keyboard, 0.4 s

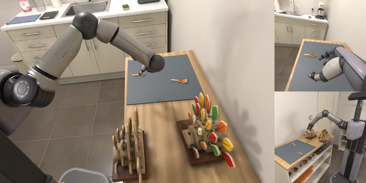R -34 545 757, -56 79 26, 42 0 91, 28, tips 13 12 105, 12 67 105, 6 36 62, -9 34 55. Base. Camera 712, -7 67 74, 99 11 0

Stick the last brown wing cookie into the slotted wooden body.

> f1 w1 B 108 29 0.0
